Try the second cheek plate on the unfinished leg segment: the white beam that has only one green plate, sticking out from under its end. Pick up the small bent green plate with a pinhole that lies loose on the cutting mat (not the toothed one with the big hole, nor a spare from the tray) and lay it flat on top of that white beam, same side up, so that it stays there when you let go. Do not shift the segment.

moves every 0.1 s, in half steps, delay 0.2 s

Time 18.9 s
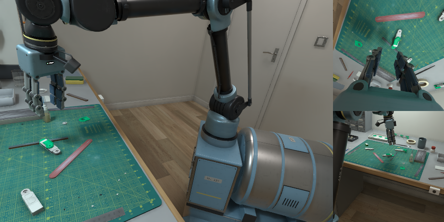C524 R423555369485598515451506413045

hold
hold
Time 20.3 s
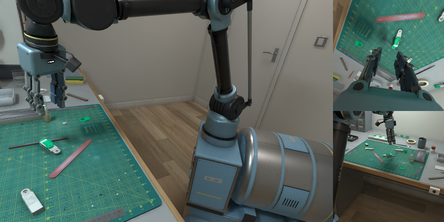C524 R424555370485598516451506413045

hold
hold
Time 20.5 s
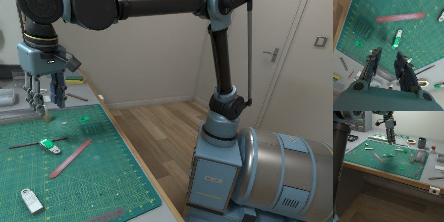C524 R424555370485598516451506413045

done
